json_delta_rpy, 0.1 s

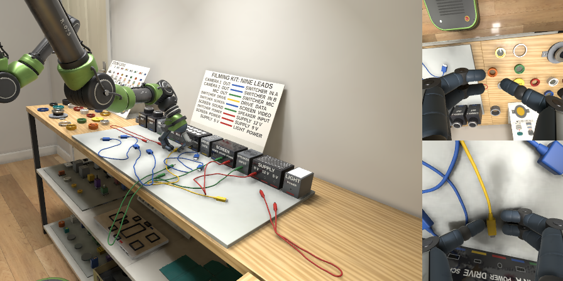R 590 -98 12, 0 0 -100, -38 92 0, 22, tips 0 -19 129, 12 19 130, -12 20 130. L 370 370 230, 0 0 -100, 18 98 0, 20, tips 0 19 130, 12 -18 131, -12 -18 131. Base. Camera -92 -966 447, 67 66 -33, 72 -69 7

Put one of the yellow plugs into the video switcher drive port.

{"right": {"grip": 0.19, "thumb": {"thumb_x": 0.0, "thumb_y": 4.1, "thumb_z": -1.1}, "index": {"index_x": 0.0, "index_y": -2.1, "index_z": -0.1}, "middle": {"middle_x": 0.0, "middle_y": -2.9, "middle_z": 0.1}}}
